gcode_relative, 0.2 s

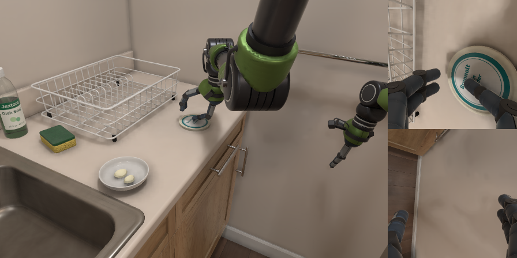R 388 -274 121, 60 -17 -78, 66 -43 61, 126, tips 0 -75 146, 12 74 147, -12 74 147. L 597 179 189, 39 48 -79, -50 -61 -62, 34, tips 0 26 145, 12 -26 146, -12 -26 146. Camera -201 451 623, 81 -29 -51, -31 -95 5

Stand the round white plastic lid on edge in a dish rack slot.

T2 G91 G1 X-5.7 Y-5.6 Z-0.3 A0.0 B0.0 C0.0 S35.2
